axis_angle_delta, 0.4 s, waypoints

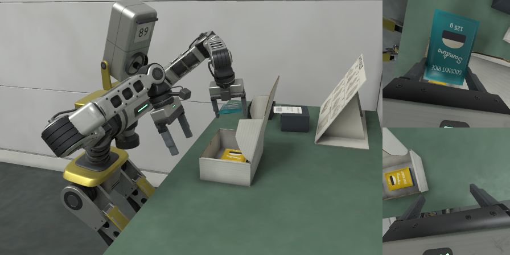R 355 -237 185, 37 1 -93, 2 -100 0, 110. L 425 65 169, 10 23 -97, 98 12 13, 87. Base. Camera 750 -1189 661, -33 86 -39, 94 34 -4

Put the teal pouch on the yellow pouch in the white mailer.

right position: 0.0 0.0 0.0; rotation: 0.82 -0.13 0.56 0.1
left position: 1.9 -9.1 -5.7; rotation: 0.15 0.79 -0.60 8.6; gripper: 8.2
base: 0.0 0.0 0.0
